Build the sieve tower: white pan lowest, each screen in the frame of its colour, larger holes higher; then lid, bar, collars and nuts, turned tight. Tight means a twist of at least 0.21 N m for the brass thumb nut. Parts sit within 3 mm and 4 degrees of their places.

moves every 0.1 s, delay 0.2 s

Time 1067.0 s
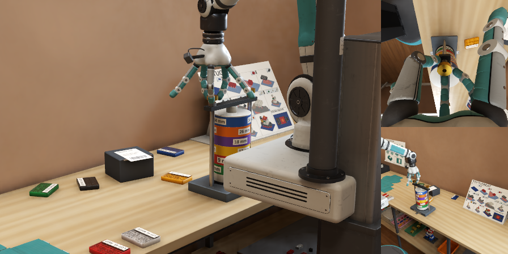C514 R516588683500600500494500600038t500473646i608465634m516522647r484522647l388464630e565483605

R501499500500448500500i503499497
R501499499500448500500
R501500499500449500500
R501500500500449500500
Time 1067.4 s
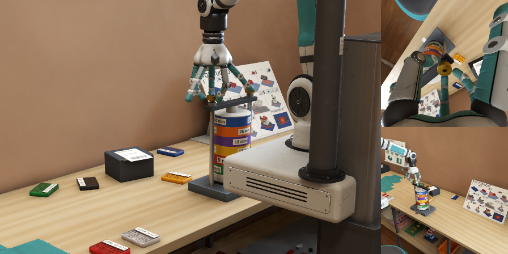C514 R516588683500600500425500566038t500473646i612464630m516522647r484522647l388464630e565483605

R501499500500449500500
R501499500500449500500
R501499500500448500500
R501500499500448500500
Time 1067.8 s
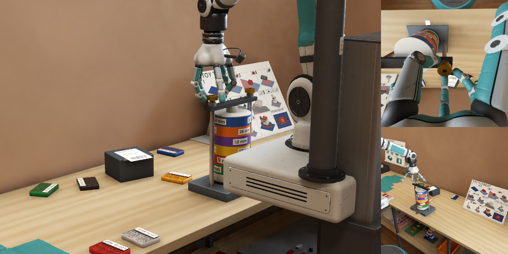C514 R516588683500600500400500493038t500473646i612464629m516522647r484522647l388464630e565483605

R501500499500449500500
R501499500500449500500
R501499500500449500500
R501500500500449501500
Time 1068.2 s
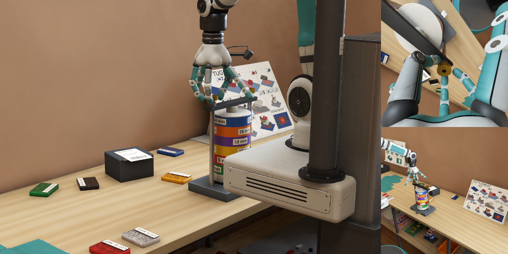C514 R516588683500600500435500424038t500473646i612464629m516522647r484522647l388464630e565483605

R501500499500448501500
R501499499500448500500
R501499500501452500500
R501499500500471500500
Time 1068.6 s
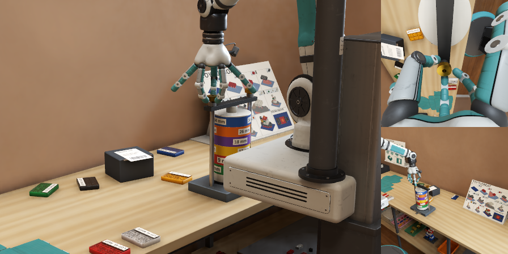C514 R516588683500600500509500400038t500473646i612464629m516522647r484522647l388464630e565483605

R501499500500490500500
hold
hold
R501499500500501500500t500501500m499499500r501498500
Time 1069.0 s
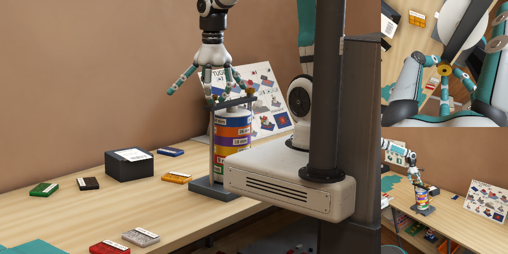C514 R515588683500600500536500407038t500473646i612464629m516522647r484522647l388464630e565483605

R501499500500502500500t500504500m497496500r503496500
Rt500504500r503496500
R501500499500502500500t500504500m497496500r503495500
R501500499500503500500t500504500m497496500r503495500
